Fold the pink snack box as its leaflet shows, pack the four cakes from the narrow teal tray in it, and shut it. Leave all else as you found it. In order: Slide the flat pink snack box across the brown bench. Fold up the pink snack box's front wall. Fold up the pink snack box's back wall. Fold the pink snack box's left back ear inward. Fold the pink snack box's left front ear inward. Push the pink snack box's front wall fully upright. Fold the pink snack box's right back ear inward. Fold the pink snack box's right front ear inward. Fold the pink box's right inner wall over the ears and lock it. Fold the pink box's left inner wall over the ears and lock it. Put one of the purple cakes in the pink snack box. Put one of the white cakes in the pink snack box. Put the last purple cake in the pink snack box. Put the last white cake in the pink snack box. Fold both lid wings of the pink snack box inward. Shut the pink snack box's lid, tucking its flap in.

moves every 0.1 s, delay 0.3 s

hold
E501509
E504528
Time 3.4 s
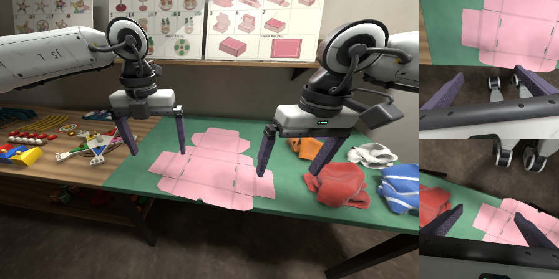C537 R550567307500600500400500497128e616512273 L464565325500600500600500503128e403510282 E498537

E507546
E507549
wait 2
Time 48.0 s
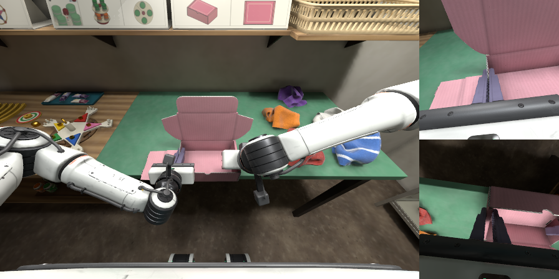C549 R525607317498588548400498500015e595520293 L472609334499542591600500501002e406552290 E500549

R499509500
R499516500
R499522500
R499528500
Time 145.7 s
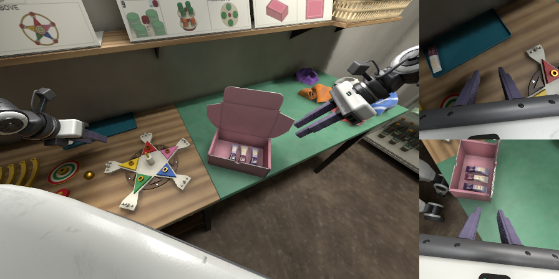C549 R578583336450586512527502596040e618524253 L389599338495586551599500511046e365533235 E518549

L452507519500492501500
L452506522500492501500e498501521
L453505522500492500500e499503523
L456504520500493500500e500503522
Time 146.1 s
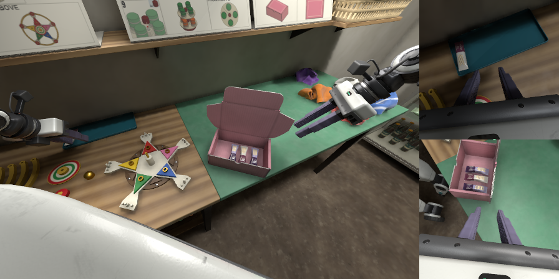C549 R578583336450586512528502596040e618524253 L366602342488586550597500524046e365534234 E518549

L473502513501495501500e500500515
hold
hold
hold
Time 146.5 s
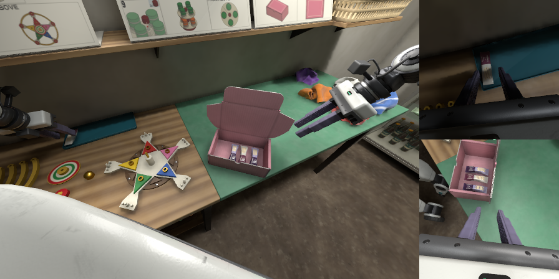C549 R578583336450586512528502596040e618524253 L347605351483586548594499534046e365535244 E518549

L498505508500501500492
L496509515
L497513514500501500500
L498513509
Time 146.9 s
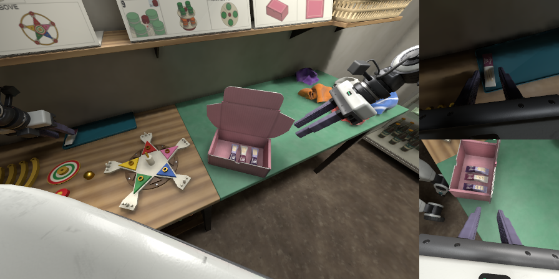C549 R578583336450586512528502596040e617524253 L346605352482586549594500535046e365534245 E518549

L502508506
L506503504
L505501502
hold
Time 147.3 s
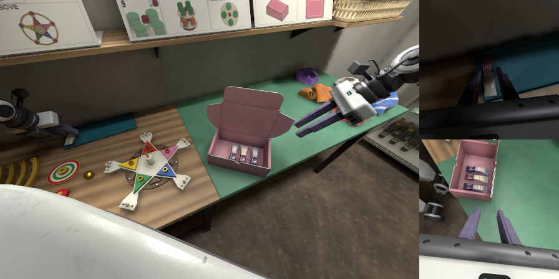C549 R578583336450586512528502596040e618524253 L345610357483586549594500534038e365534252 E518549

hold
hold
hold
hold
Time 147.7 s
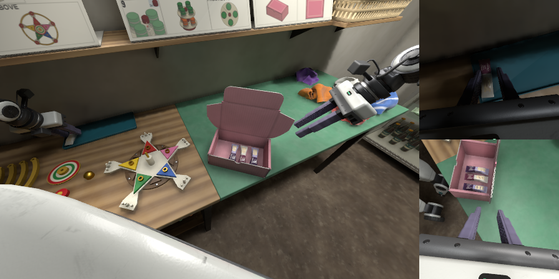C549 R578583336450586512528502596040e618524253 L346610358483586549594500534038e365534253 E518549

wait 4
L499502499
L498504499
L499506498
L500507498500500500488
L499505499
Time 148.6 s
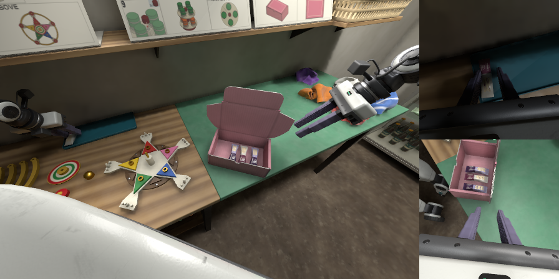C549 R578583336450586512528502596040e617524253 L346611358483586549594500534038e365534253 E518549

L498502499
hold
hold
L499501499499500500493
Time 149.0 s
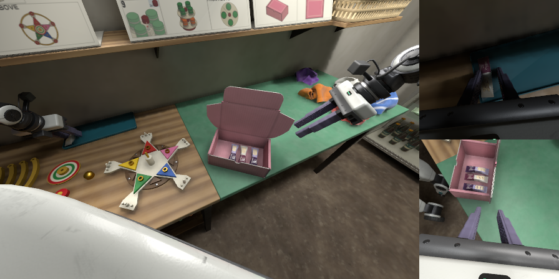C549 R578583336450586512528502596040e617524253 L346613357483585549594500534032e365534253 E518549

hold
L500500500
L500496500
L500491499
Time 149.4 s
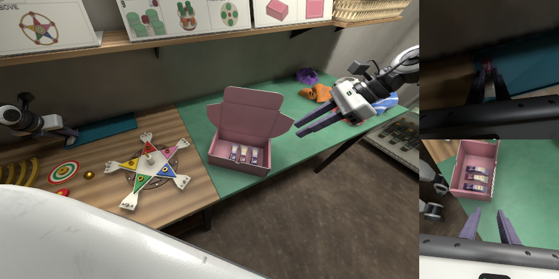C549 R578583336450586512528502596040e617524253 L345613357483586549594500534019e365534253 E518549

L502485495
L503482491
L502488494
L501496499
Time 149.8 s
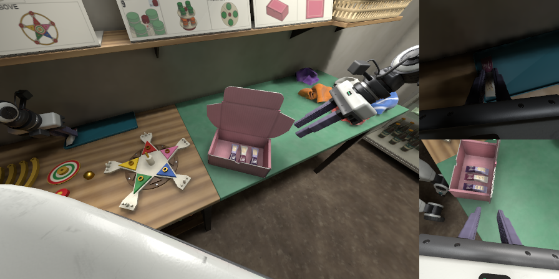C549 R578583336450586512528502596040e618524253 L346610356483586548594500534019e365534252 E518549

hold
hold
hold
hold
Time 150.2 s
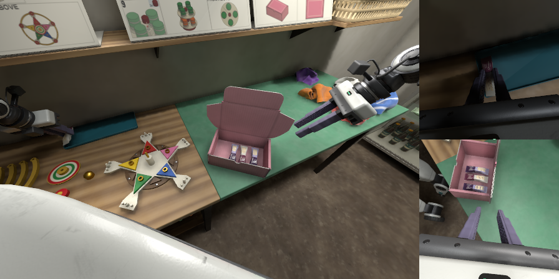C549 R578583336450586512528502596040e618524253 L346606354483586548594500534019e365534248 E518549

hold
hold
hold
L501500501
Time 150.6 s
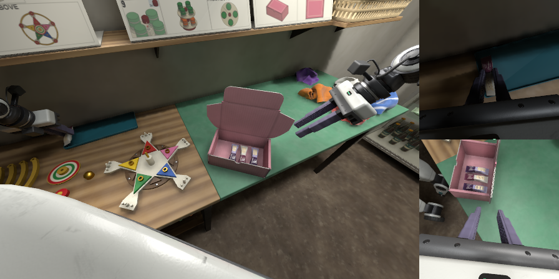C549 R578583336450586512527502596040e618524253 L346606354483586548594500534019e365534249 E518549

L506504509
L510508517
L508512513
L504514505500500500523
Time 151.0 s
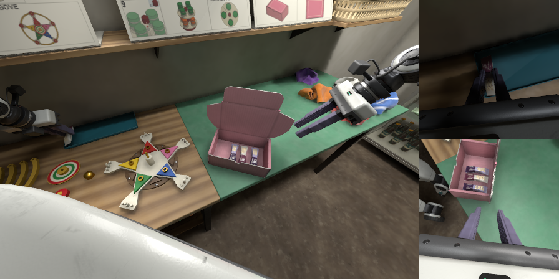C549 R578583336450586512527502596040e618524253 L347606355483586548594500534019e365534249 E518549

L501509501
hold
hold
hold
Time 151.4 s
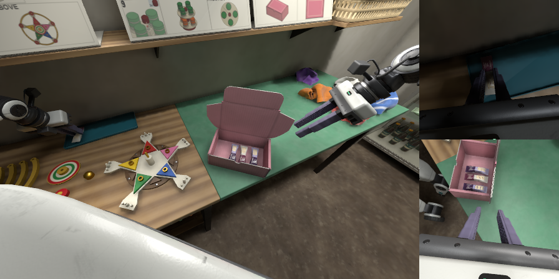C549 R578583336450586512528502596040e617524253 L350611360483586548594500534019e365533255 E518549

hold
hold
hold
hold
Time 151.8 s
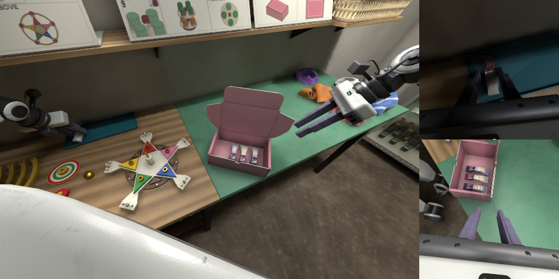C549 R578583336450586512528502596040e618524253 L350612360483586548594500534042e366533255 E518549

hold
hold
hold
L498501499500499500500
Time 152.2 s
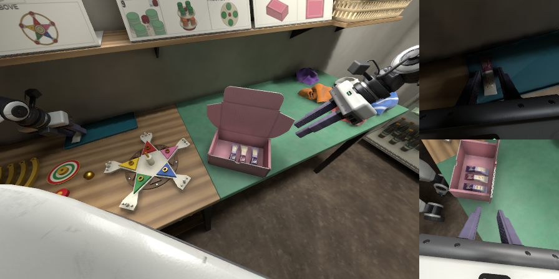C549 R578583336450586512528502596040e618524253 L350611360483586548594500534042e365533255 E518549

L497502499500498500500
L498504499
L499504500
hold
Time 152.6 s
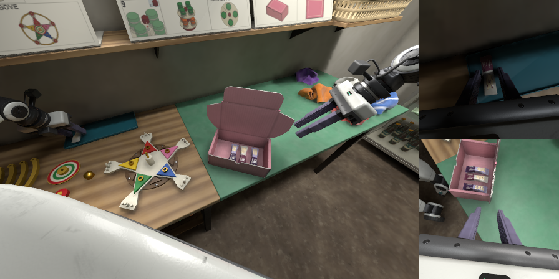C549 R578583336450586512528502596040e617524253 L349612360482586548594500535042e365533255 E518549

hold
L501500500500500500474
hold
hold
hold
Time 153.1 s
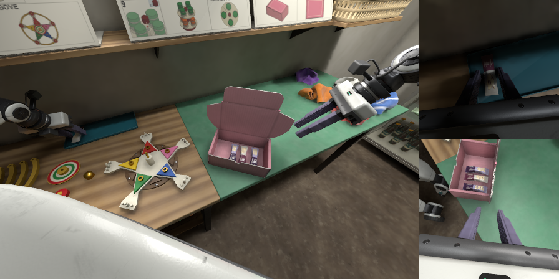C549 R578583336450586512528502596040e618524253 L349613359482586548594500535042e366533256 E518549

hold
hold
hold
L500496500
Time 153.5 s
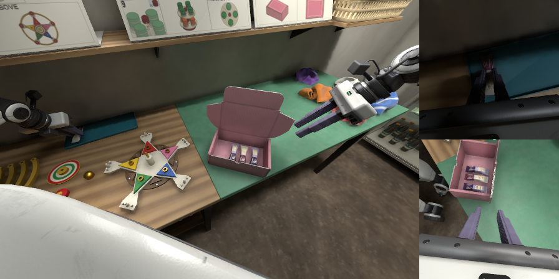C549 R578583336450586512528502596040e617524253 L349613359482586548594500535016e366533256 E518549

L500491499
L501484495e499504489
L503482491
L502488493
hold
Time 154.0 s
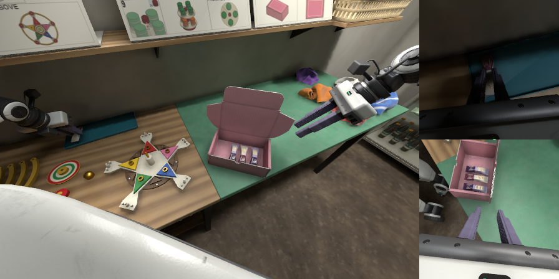C549 R578583336450586512528502596040e618524253 L349611359482586548594500535016e365533255 E518549

hold
hold
L504500498
L519497489500503500500
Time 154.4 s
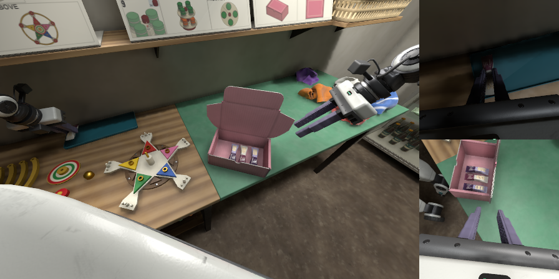C549 R578583336450586512528502596040e617524253 L350606357482586548594500535016e365534251 E518549

L536493478500507500500
L543492473500508500500
L544492474500508500500e501503474
L544493475500509500500
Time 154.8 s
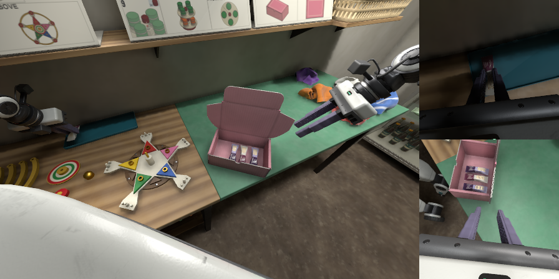C549 R578583336450586512528502596040e618524253 L352606356482586548594500535016e365534248 E518549

L545493477500509499500
L548492484500509499500
L550490493500509500500e499500503
L551491498499509500500e498502513
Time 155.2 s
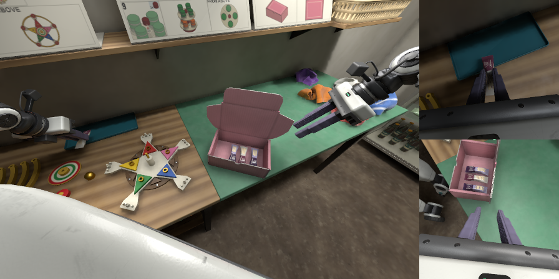C549 R578584336450586512527502596040e618525253 L373603343488585551598501521016e365535236 E518549

L551491499499509499500e499501520
L551490501500510499500e499500522
L551492501500510500497
L551494503500509500500
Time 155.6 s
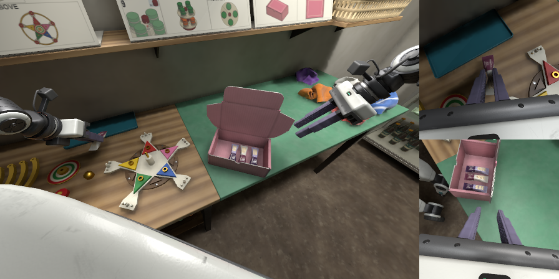C549 R578583336450586512528503596040e617524253 L395598339495586552600501508016e365534237 E518549

L551497505499509499500
L551498506499509499500
L551499507500509500500
L551499507500509500500
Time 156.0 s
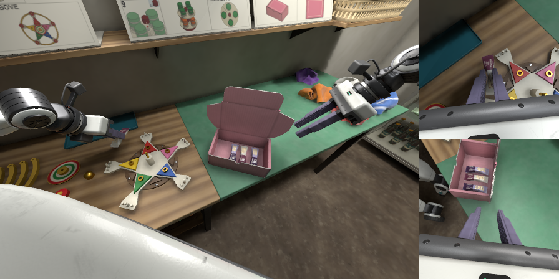C549 R578583336450586512528502596040e618524253 L418594339503585552600501494016e365533250 E518549

L551498507500509499500
L551498507500506499500
Re500500500 L551499506500503500500e529495550
L551499505500502500500e533493548
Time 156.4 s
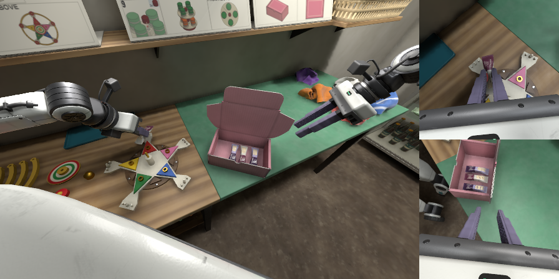C549 R578583336450586512528502596040e618524253 L441594342510586550598501480014e370532270 E518549

L551498503
L551498495500501499500
L550498489
L549499486
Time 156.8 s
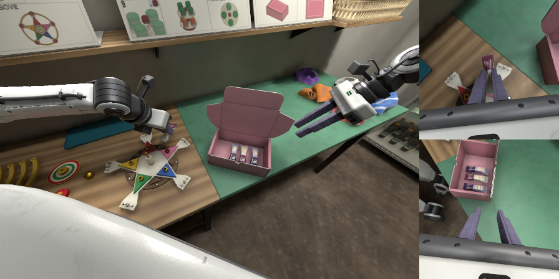C549 R578583336450586512528502596040e617524253 L463593345513586549597500474014e382530293 E518549

L549500485e549495529
L549500486
L549500489
L550506492
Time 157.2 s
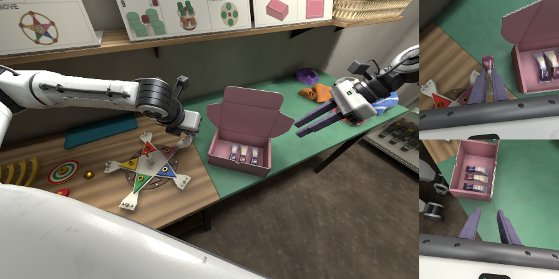C549 R578583336450586512528502596040e618524253 L486592342514586549596500473014e402529310 E518549

L546511495
L527508497
L508502499
L500500500
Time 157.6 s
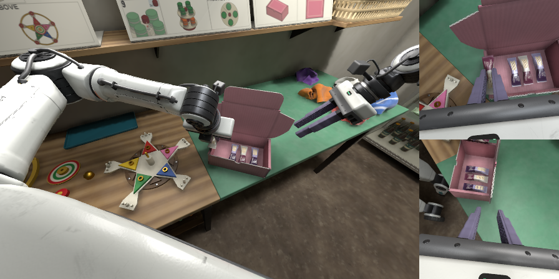C549 R578583336450586512528502596040e618524253 L508594337514586549596500473014e426529319 E518549

hold
hold
L500514503e501503501
L501528506
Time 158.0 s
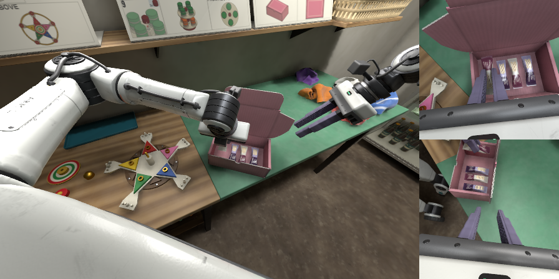C549 R578583336450586512527502596040e618524253 L515596336514586549596500473014e434531320 E518549

L501531504
L500527501
L500521500
L500516500501500500518
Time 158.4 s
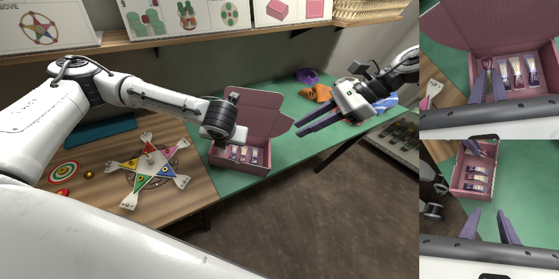C549 R578583336450586512528502596040e618524253 L516602337514586549596500473014e434533320 E518549

L500509500
hold
hold
hold
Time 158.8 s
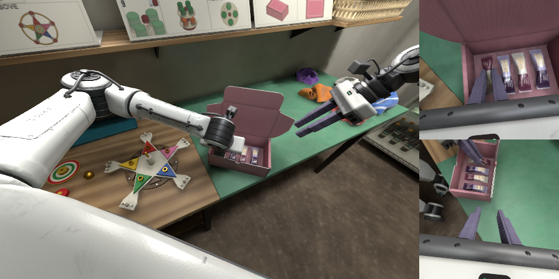C549 R578583336450586512528502596040e618524253 L516612338514586550596500473014e435539320 E518549

hold
hold
hold
hold
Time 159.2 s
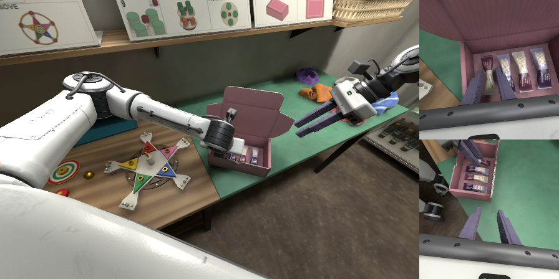C549 R578583336450586512528502596040e618524253 L516613338514586550596500473032e435539320 E518549

L499477497
L496455495499501500508e492472501
L486451497498506502500
L475458500497511504500
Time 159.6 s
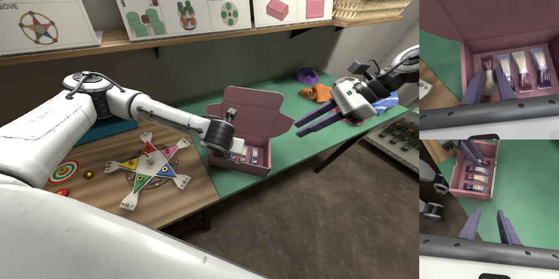C549 R578583336450586512528502596040e618524253 L516613338514586550596500473032e435539320 E518549

L463469504495520506500
L457478508494529508500
L461481515493533509500
L469481522493534509500
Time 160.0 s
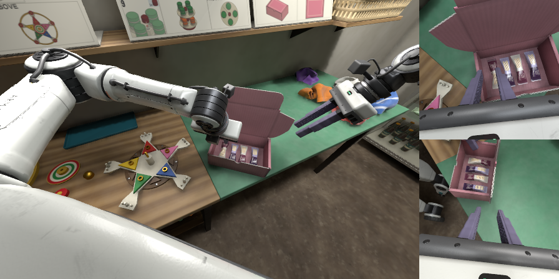C549 R578583336450586512527502596040e617524253 L510593336516587546593502464033e425528319 E518549

L477481528492534509500
L484482532492535510500
L502488534493534509500e532491515
L520495533495530508500
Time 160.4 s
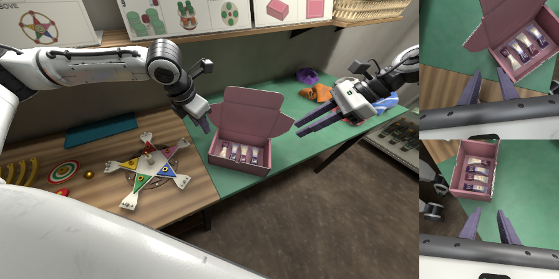C549 R578583336450586512528502596040e618524253 L493583343523593527566506425040e404524310 E518549

L519499522497519506500
L508501508
hold
hold
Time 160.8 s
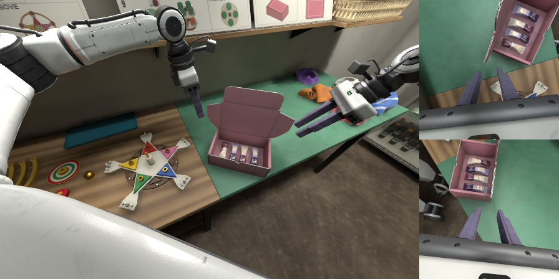C549 R578583336450586512528502596040e618524253 L493578357519598505520501402040e416521316 E518549

L500501500501500500500
hold
R496501500501502500500 L502500499500502498500
R486503499502507499500 L505501495501507494500
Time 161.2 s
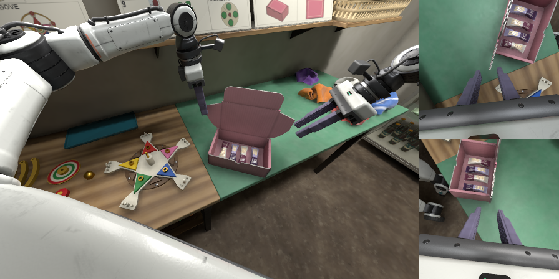C549 R578583336450586512528502596040e618524253 L495578359517598503514500401040e421521317 E518549

R477504499503512499476 L510503491501510492476
R474504501502516500500 L517503490500511495500
R478504501500515500460 L519504491500509498460
R489502501500508501500 L511503495500505500500
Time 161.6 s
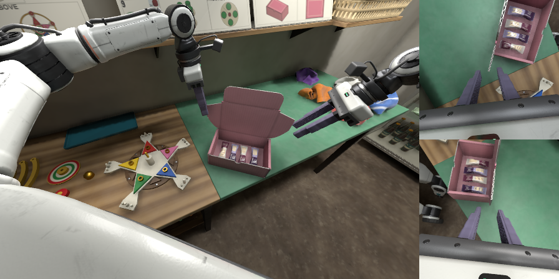C549 R575584336451586516532501595040e619524251 L496578358521598503509501400040e419522317 E518549

L502500499
hold
hold
hold
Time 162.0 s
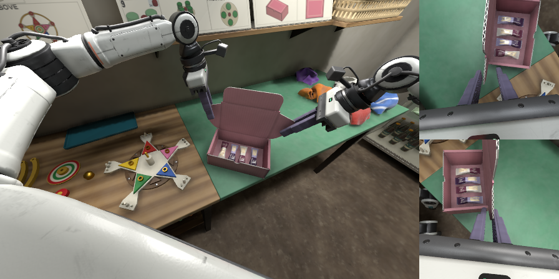C549 R566585336456586526550499587005e621522248 L502580355526597500497501400025e420524317 E518549

R500500499501505499500 L500500498501495499500
R498501495504517499500 L500500493503483498500
R495502491506526499500 L500500488505474497500e481494493
R494503490506527499500 L500501487505473497500
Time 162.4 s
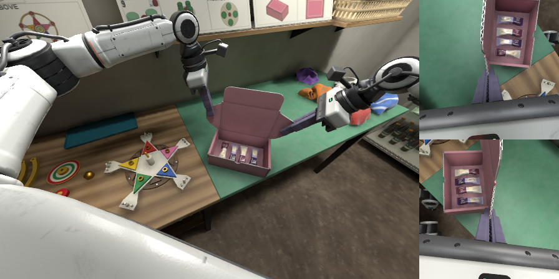C549 R566585336455586526549499587002e621522248 L502580355526597500496501400002e421524317 E518549

R493503491505525500500 L501501489504474496500
R493504492504525501500 L502502490504475496500
R492504492505525501500 L503502490503475495500
R491505493505526502500 L504502490503473494500
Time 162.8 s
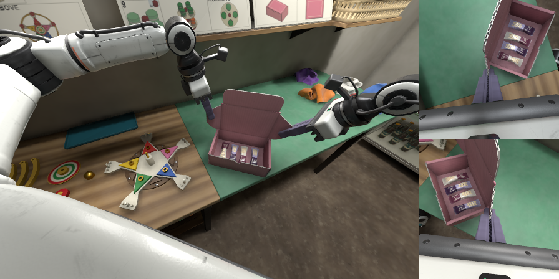C549 R564586334468583546575492566002e625518240 L502580350527595516529508405002e414523315 E518549

R491505495506528503500 L505503490504472493500
R490506497506529503500 L506504490504472493500e511496504
R490506498506528504500 L506504490503472492500
R490505498507528505500 L507503491503472491500
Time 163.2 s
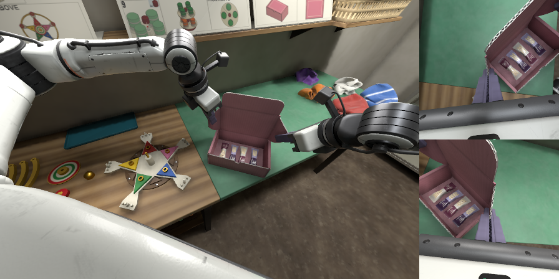C549 R561587330487577563595490531002e624516240 L504581346524591533564510424002e413522315 E518549

R490506499507528506500 L508504493504472490500
R493509498512519503500 L504508492509481491500
R496513495518507497500e481524520 L500512490517493492500
R496514493519501495500e474502522 L498513489519499494500
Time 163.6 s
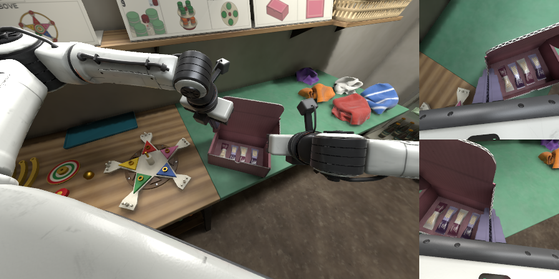C549 R556587329513568572599496486002e615521255 L506582342517586548591504460002e420521317 E518549

R495514494516500496500e449468533 L498512492516501495500
R497512496512500496500e433457534 L499510494513501496500
R499508498506500497500e452474520 L500506496507501498500
R501505500501500499500e482491506
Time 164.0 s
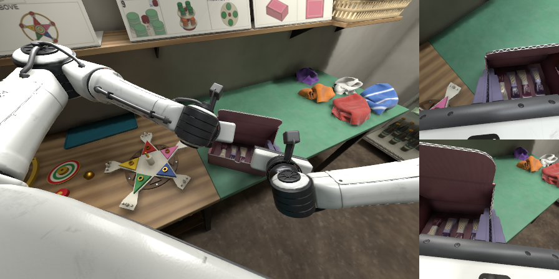C549 R554591327526546585595502470002e604528267 L507587338518569570597499477002e426527319 E518549

R501503500
L502501500
L502501500499501500514
hold
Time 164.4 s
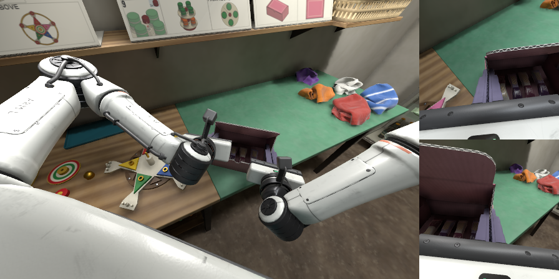C549 R553594326527533590595503470002e585516276 L506589336520558579597498476002e430531320 E518549

hold
hold
L500500499497500500500
L496498487486500504500
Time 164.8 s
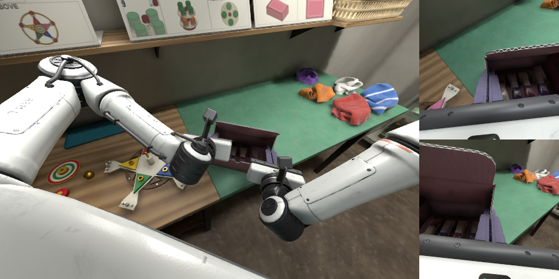C549 R553593326527533590595502470002e585516276 L506589336520558579597498476002e430531320 E518549

L491493473474501508500e486478496
L484482477475510513500
L479472491484521516500
L482468503491529516500
